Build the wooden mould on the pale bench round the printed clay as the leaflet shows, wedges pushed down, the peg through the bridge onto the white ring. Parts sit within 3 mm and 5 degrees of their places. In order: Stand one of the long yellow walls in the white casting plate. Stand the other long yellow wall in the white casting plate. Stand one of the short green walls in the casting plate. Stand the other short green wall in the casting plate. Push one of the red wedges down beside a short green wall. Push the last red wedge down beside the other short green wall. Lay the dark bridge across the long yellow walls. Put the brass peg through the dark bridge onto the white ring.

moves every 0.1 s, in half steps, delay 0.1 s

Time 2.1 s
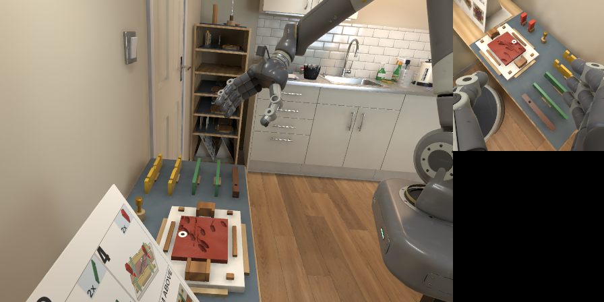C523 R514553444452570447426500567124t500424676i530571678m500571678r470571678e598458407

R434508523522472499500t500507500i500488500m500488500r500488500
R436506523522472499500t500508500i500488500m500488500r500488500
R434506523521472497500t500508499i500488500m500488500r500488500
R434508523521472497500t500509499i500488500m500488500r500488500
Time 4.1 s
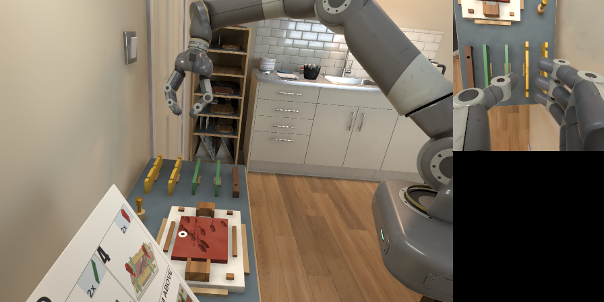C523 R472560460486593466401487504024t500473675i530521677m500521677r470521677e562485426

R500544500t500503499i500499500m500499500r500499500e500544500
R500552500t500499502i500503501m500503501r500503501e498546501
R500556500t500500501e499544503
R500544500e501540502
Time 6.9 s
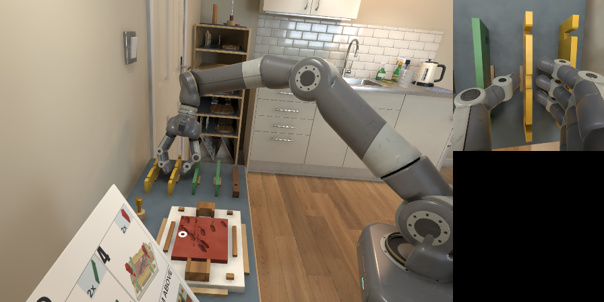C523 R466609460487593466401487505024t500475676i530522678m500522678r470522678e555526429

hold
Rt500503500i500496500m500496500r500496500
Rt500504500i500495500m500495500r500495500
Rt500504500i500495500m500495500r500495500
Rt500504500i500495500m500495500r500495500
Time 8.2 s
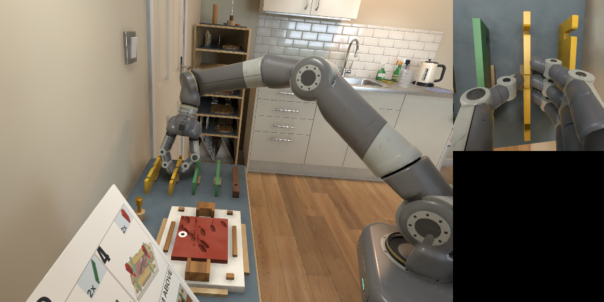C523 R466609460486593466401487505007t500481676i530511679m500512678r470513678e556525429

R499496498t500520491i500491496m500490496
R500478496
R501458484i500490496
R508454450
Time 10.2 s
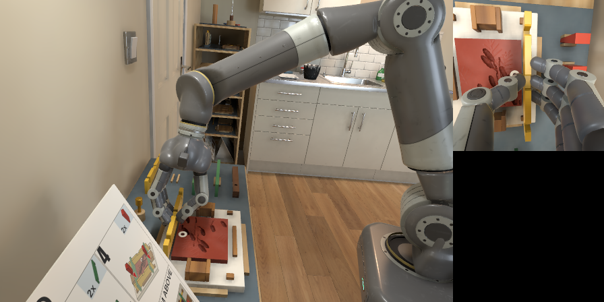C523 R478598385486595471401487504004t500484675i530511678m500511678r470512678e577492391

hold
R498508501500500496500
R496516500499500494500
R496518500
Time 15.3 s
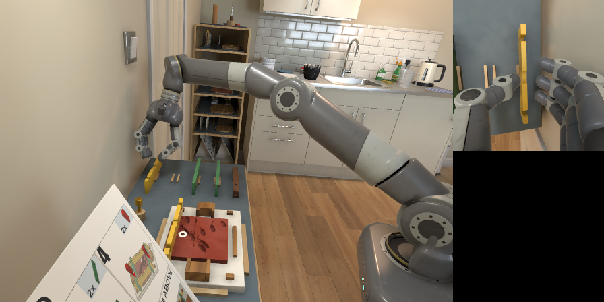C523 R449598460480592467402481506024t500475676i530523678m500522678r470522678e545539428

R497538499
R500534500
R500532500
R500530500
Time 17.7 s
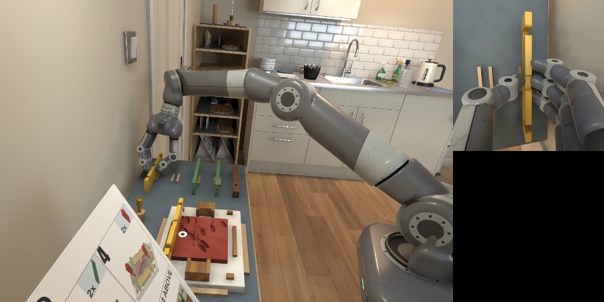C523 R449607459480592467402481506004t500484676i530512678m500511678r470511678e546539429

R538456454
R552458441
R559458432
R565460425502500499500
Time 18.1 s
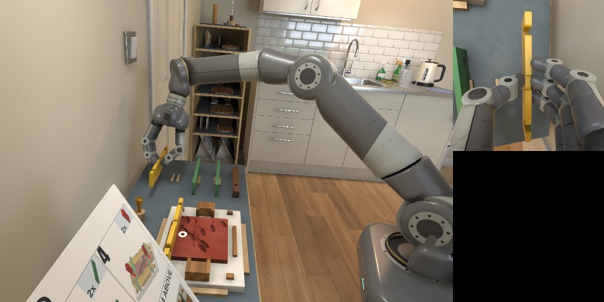C523 R456597450479592467402480507004t500484676i530511678m500511678r470511678e555521424

R567466421
R569474420
R569484420
R570490418501500497500
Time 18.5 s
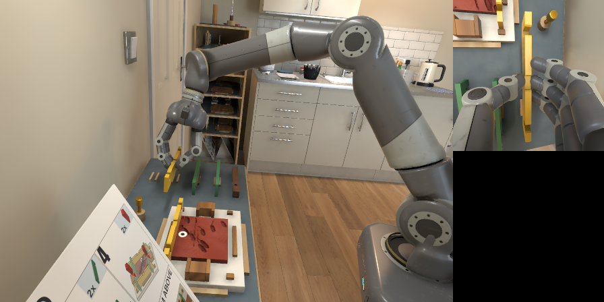C523 R471590433478592468402479507004t500484676i530511678m500511678r470511678e571502411

R569496416
R569502416
R570506418499498498500
R570510418501498497500
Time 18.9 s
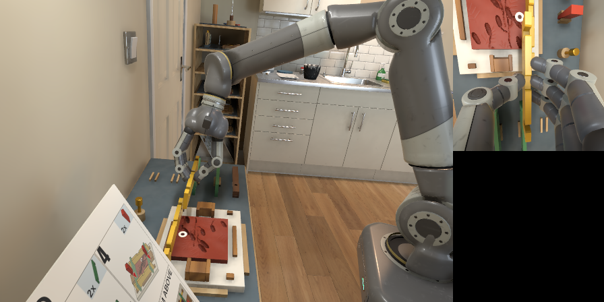C523 R486589415479593469402480507004t500484676i530511678m500511678r470511678e585491398

R568518418
R567524421502500499500
R566528424
R558528430
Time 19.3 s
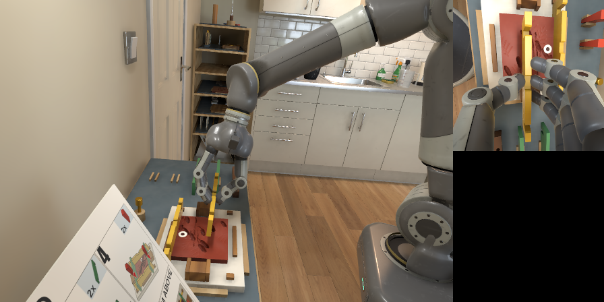C523 R501593397479593470402480506004t500484676i530511678m500511678r470511678e598485384

R544522447501498497500
R527514468
R512506488
hold
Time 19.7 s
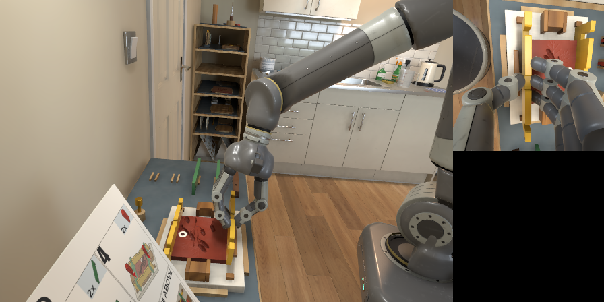C523 R511598385479594471402480506004t500484676i530511678m500511678r470511678e606483376

hold
hold
R497506499499498494500
R496512500500496489500
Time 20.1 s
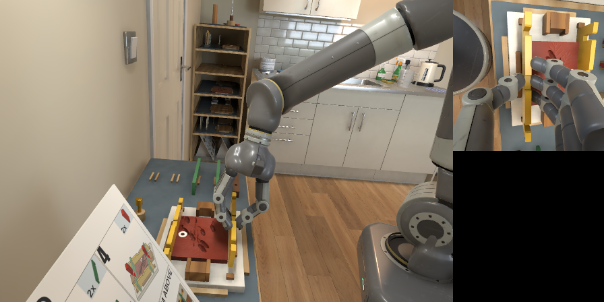C523 R512599385480594471402481505004t500484676i530511678m500511678r470511678e606483376

R496514500
R497510499
R498506496
R497504497
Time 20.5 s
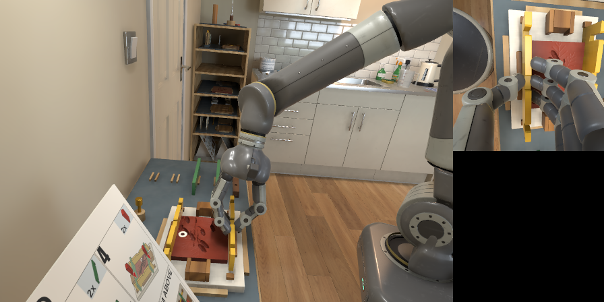C523 R511601385485594470401485504004t500484676i530511678m500511678r470511678e602484379

R497504497i500490496
R499506498
R500510500497500499500
R500512500494500501500
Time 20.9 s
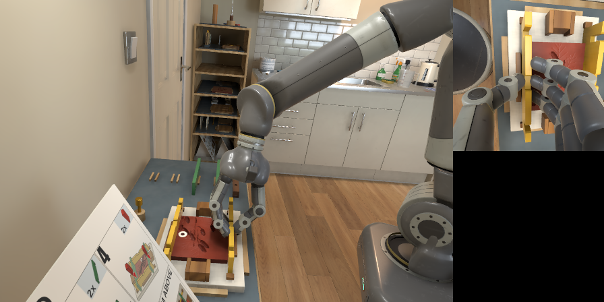C523 R511602384485594471401485504004t500484676i530511678m500511678r470511678e601484380

R499510503494500501500
R502508504494500501500
R501506502
hold
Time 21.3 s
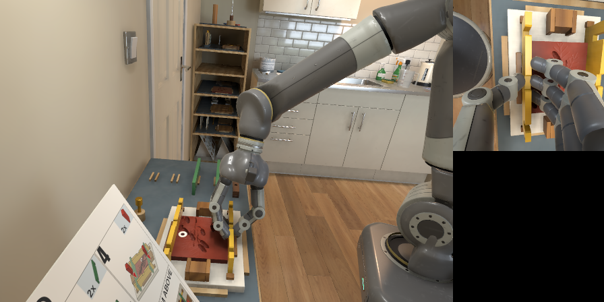C523 R511604385485593466401486504004t500484676i530511678m500511678r470511678e599485382

hold
Rt500511496i500495498m500495498r500494498
Rt500499500i500499500m500499500r500499500
Rt500498500i500501500m500501500r500501500
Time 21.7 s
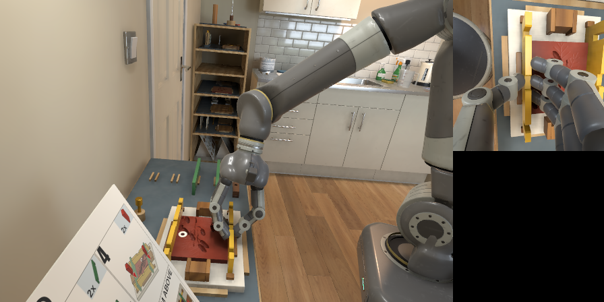C523 R511605385485593466401485504005t500483676i530512678m500511678r470511678e599485382

Rt500498500i500503500m500503500r500503500
Rt500497500i500504500m500504500r500504500
Rt500493500i500509500m500509500r500510500
Rm500508500r500512500
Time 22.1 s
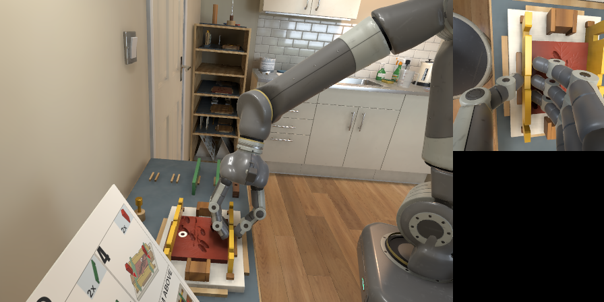C523 R511605385485593466401486504012t500480676i530515678m500515678r470514678e599485382

Rt500497499m500506500r500509500
Rr500503500
hold
R500488500i500501500r500499500
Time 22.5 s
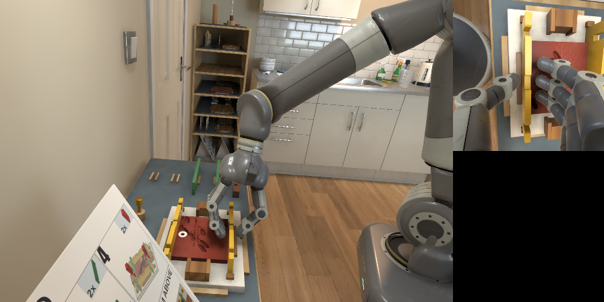C523 R511605385485593466401486504023t500475676i530522678m500522678r470524678e599485382

R500464500
R500450500
R500448500
R500462500
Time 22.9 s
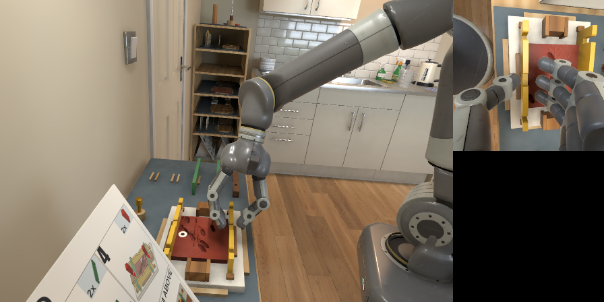C523 R511597385485593466401485504023t500476675i530523678m500522678r470523678e602484380

hold
R500498500
hold
hold
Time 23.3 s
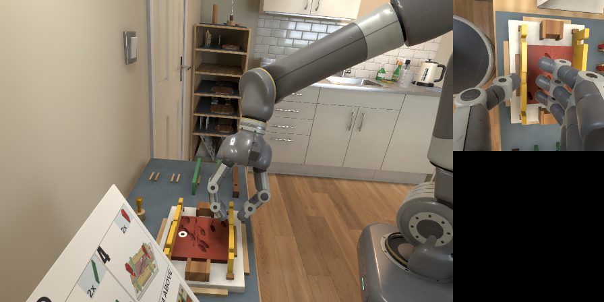C523 R511593385485593466401485504023t500476675i530523678m500522678r470523678e604484378

Rt500496502i500505502m500504501r500505502
Rt500484505i500523504m500520505r500523505
Rt500455507i500558503m500542506r500557503
Rt500442501i500580488m500557500r500579488
Rt500449495i500568480m500544495r500568480
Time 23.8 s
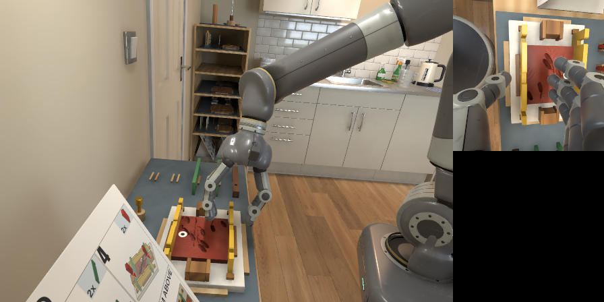C523 R511593385485593466401486504079t500450683i530563684m500552685r470562684e604484378

Rt500471493m500528493r500539482
Rt500485495i500516489r500517489
Rt500491497i500513490r500511491
Rt500495498r500509492
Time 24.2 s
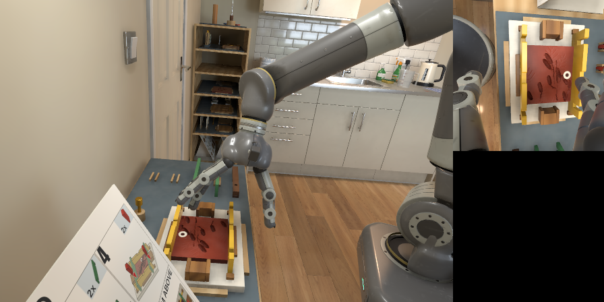C523 R511593385485593466401486504152t500411677i530616664m500589678r470616664e604484378

R495500513t500507499m500491500
R487498534497500499500t500512500m500488500
R478496558495500498500t500511500m500488500
R471494581495500498500t500509499m500489499
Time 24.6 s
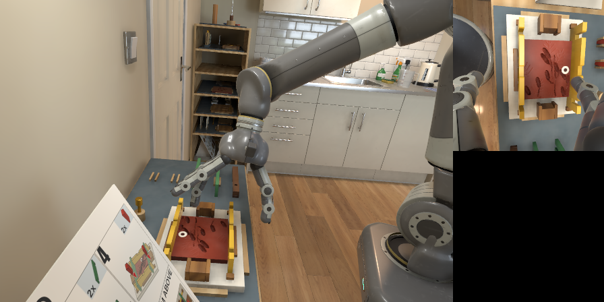C523 R509593390485592465401486504139t500417676i530625657m500579678r470624657e602484380

R464494595495500498500t500508500m500489500
R462496601493498499500t500507500m500488500
R462502601493500499500t500507500m500488500
R464506600493500499500t500507499m500488500
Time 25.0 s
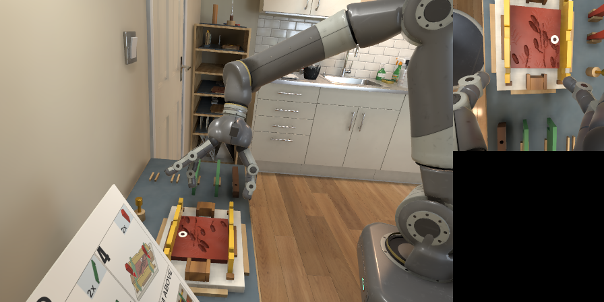C523 R501592410487591460401488504116t500426676i530625657m500565678r470624657e591488393

R464508600493500499500t500508499m500488500
R464510600495500498500t500508499m500488500
R463510598495500498500t500509500m500488500
R463510598493500499500t500509500m500488500
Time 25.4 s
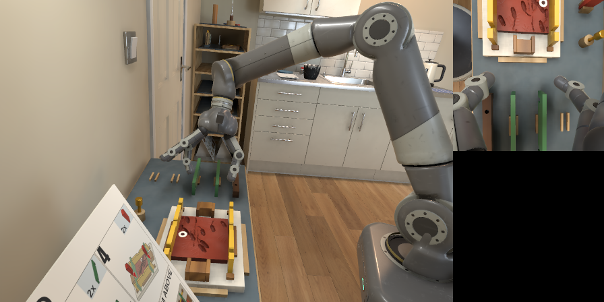C523 R493593432489589455401490504092t500435676i530625657m500550678r470624657e579497410

R465514597494500501500t500510500m500488500
R464520595496500500500t500510500m500488500
R468520580496500500500t500510500m500488500
R477518561t500512500m500488500
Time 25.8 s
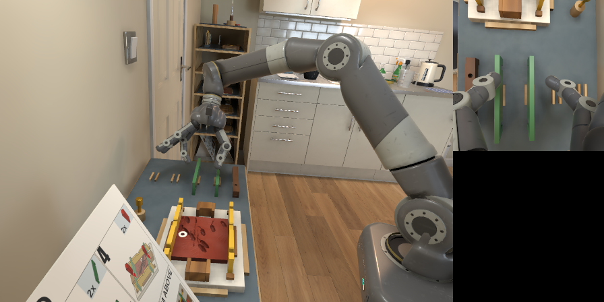C523 R486597454490586451400491504067t500446676i530625657m500536678r470624657e568512426

R488512536t500512500m500488500
R495504513t500512500m500495500
Rt500512500m500496500
Rt500512500m500498500
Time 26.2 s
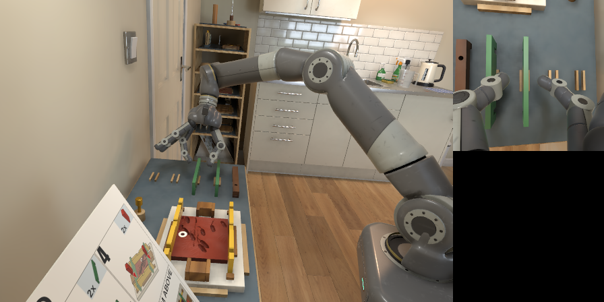C523 R483599460490586450400491504043t500459676i530625657m500525678r470624657e564521432

Rt500512500
Rt500508500
Rt500504499i500499501m500492498r500498502
Rt500501500i500499500m500499500r500501500
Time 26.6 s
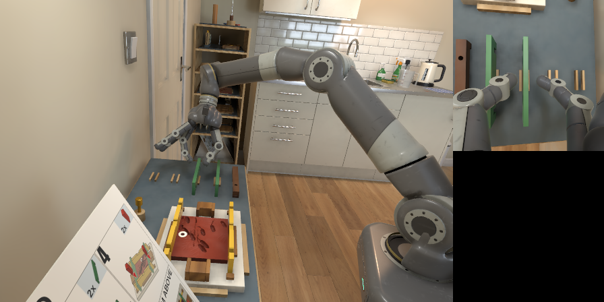C523 R483599460490586450401491505029t500471676i530625657m500523678r470624657e564520432

R500504500t500502499m500498499
R500514500t500507498i500498501m500493497r500496504
R502524499t500503500i500504496m500503500r500499500
R502528499t500501500i500505495m500499500
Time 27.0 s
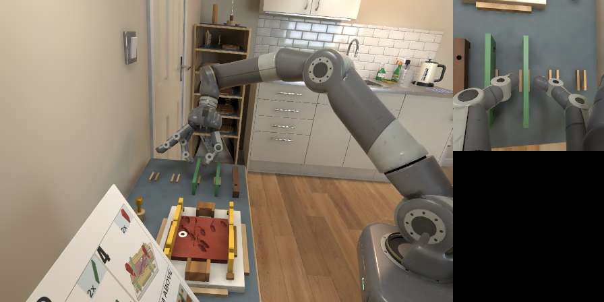C523 R483601460490586450401491504019t500474675i530618663m500516676r470623658e564521432

R500526500t500503499i500503498m500495499r500498502
R498524501t500499501i500506495m500501501r500504496
R500522500t500500501i500505496m500506502r500505496
Ri500504496m500507502r500504496
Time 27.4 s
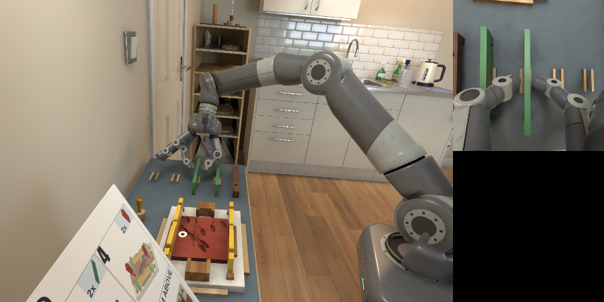C523 R483607460490586450401491504018t500475675i530622659m500517677r470621660e563522433

Rr500502498
R500500500
hold
Rt500505500m500495500
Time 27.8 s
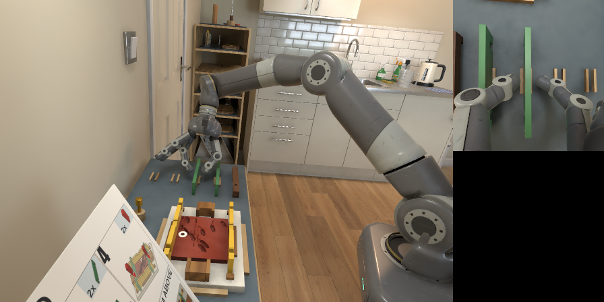C523 R483608460490586450401491505024t500475676i530624657m500522678r470624657e563522433

hold
Rm500495500
Rt500505500m500495500
Rm500495500
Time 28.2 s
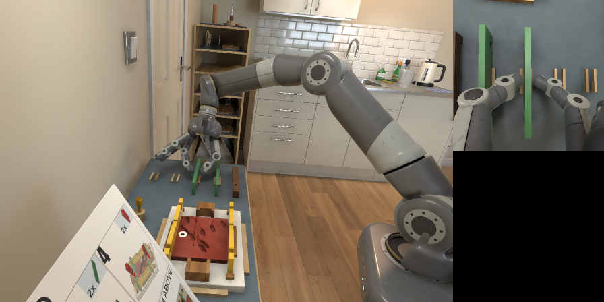C523 R483608460490586450401491505014t500479676i530625657m500517678r470624657e563522433

Rt500504500m500495500
Rt500505500m500495500
Rt500501500m500499500
Rt500508497i500496503m500487494r500496503
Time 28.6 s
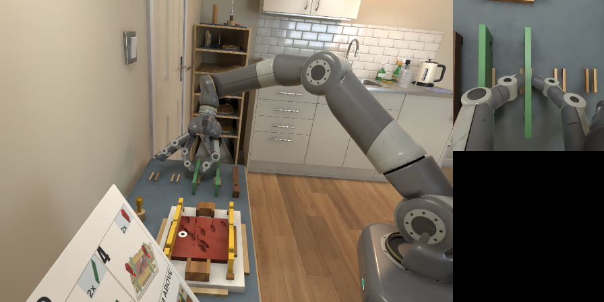C523 R483608460490586450401491505007t500483676i530625657m500513679r470624657e563522433

Rt500515493i500493506m500475487r500493506
R500494500t500519490i500492506m500469483r500492506
R500474496500502500500i500492506m500471484r500492506
R502454486502506499500t500519491i500492506m500470484r500492506
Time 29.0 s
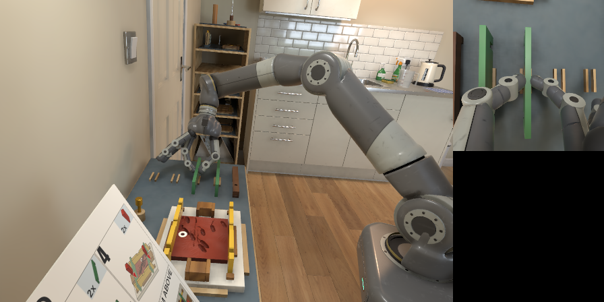C523 R483607460490586450401491505003t500485675i530617663m500511677r470617663e563522433

R507448457505518498500i500492505r500492505
R511450431510528498500i500492505r500492505
R512452420512534497500i500492505r500492505
R511454418512534497500i500492504r500492505
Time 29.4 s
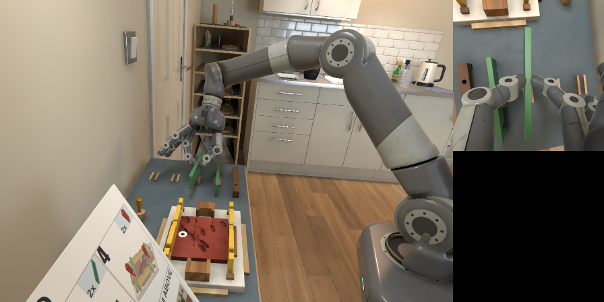C523 R485596449483589457402492520003t500485675i530608669m500511677r470607669e569510423

R512458420512534497500i500492504r500492504
R512462420511534495500i500493504r500491504
R512468420507534497500
R512476424505534498500i500496503r500496502
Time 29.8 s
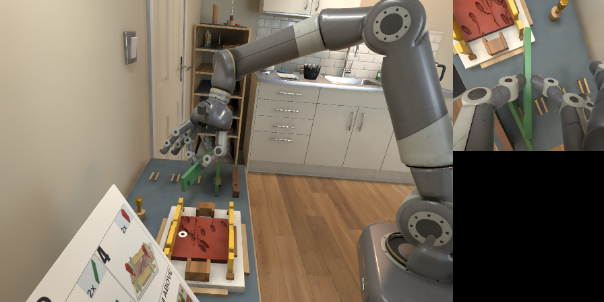C523 R487587432476592470411491545003t500485675i530599674m500511677r470597675e580494403

R512482429505536496500
R509486428503536497500
R509492428502536499500
R510494430502536499500
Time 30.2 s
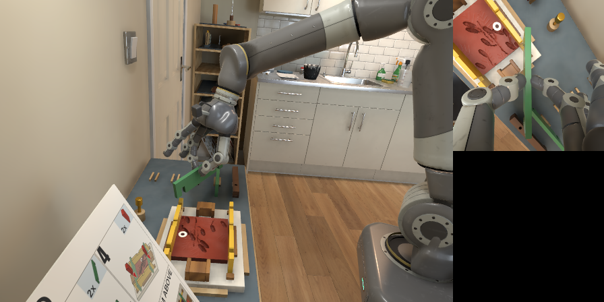C523 R489584416471594481427491568003t500485675i530596676m500511677r470595676e591487389

R510496430500536500500
R510498430499536503500
R511500431497534503500
R510502430498534505500
